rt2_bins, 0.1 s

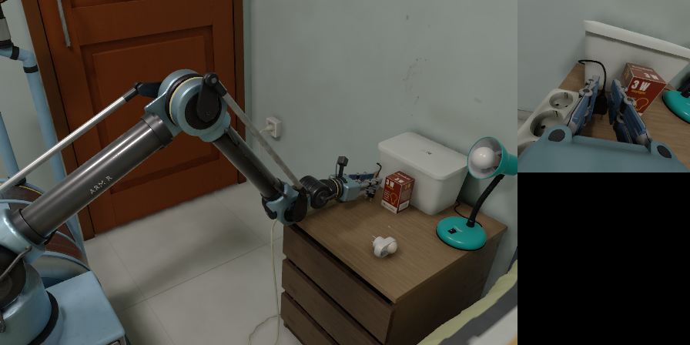R 263 1051 69, 1 98 -22, 100 -1 0, 24. Camera 1052 69 843, -70 49 -52, 57 82 0

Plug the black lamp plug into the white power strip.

0 128 126 128 128 128 128 212
